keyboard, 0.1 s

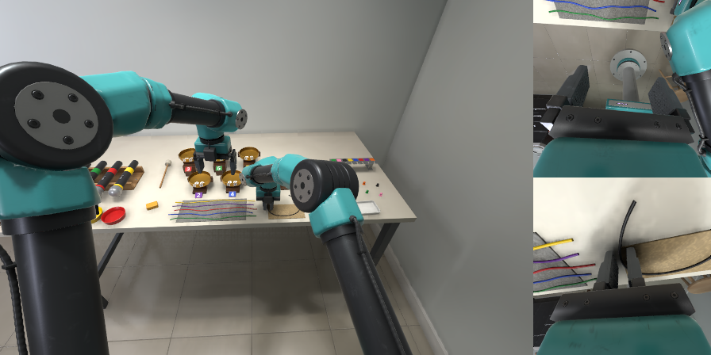R 6 695 679, 0 100 -1, 100 0 0, 17. L -156 431 586, 0 100 0, 100 0 -8, 94. Camera 1513, 0 63 78, 100 0 0

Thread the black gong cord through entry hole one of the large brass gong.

R> f1
